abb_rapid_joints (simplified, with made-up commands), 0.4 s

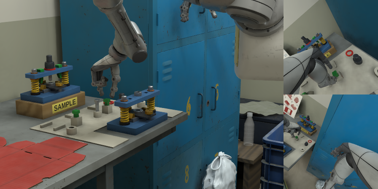R joints -30 74 70 131 -89 103 -141, 288 -455 312, -10 12 -99, 94 -31 -14, 104, tips 9 -10 133, 25 112 135, 7 113 135, -11 113 131. L joints 105 12 -115 101 46 -52 117, 568 -190 73, 0 0 -100, -94 35 0, 16, tips 15 -28 134, 16 -73 135, 7 -47 81, -11 -43 71. Torso joints 707. Camera 89 1317 466, 22 -94 -25, -97 -23 -1
T_ROB_R: MoveAbsJ [-29.8,73.9,69.6,131.2,-88.9,103.3,-140.6], v10, fine, tool0;
T_ROB_R: g_MoveTo 103.7;
T_ROB_R: Set_thumb [8.8,-10.0,133.1];
T_ROB_R: Set_index [24.9,112.3,134.9];
T_ROB_R: Set_middle [6.5,112.7,135.3];
T_ROB_R: Set_ring [-11.4,113.1,131.3];
T_ROB_L: MoveAbsJ [104.6,11.6,-115.4,101.2,46.4,-51.8,117.3], v10, fine, tool0;
T_ROB_L: g_MoveTo 15.6;
T_ROB_L: Set_thumb [14.8,-28.1,134.3];
T_ROB_L: Set_index [16.4,-72.8,135.4];
T_ROB_L: Set_middle [6.7,-46.9,80.6];
T_ROB_L: Set_ring [-11.1,-43.2,71.1];
Set_torso [706.7];

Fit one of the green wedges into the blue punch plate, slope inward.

T_ROB_R: MoveAbsJ [-29.8,73.9,69.5,131.2,-88.9,103.3,-140.6], v10, fine, tool0;
T_ROB_L: MoveAbsJ [103.9,11.3,-115.6,100.7,45.7,-51.9,117.5], v10, fine, tool0;
T_ROB_L: g_MoveTo 15.8;
T_ROB_L: Set_thumb [14.7,-27.9,134.3];
T_ROB_L: Set_index [15.7,-73.2,135.5];
T_ROB_L: Set_middle [6.6,-46.8,80.6];
T_ROB_L: Set_ring [-11.1,-43.2,71.2];
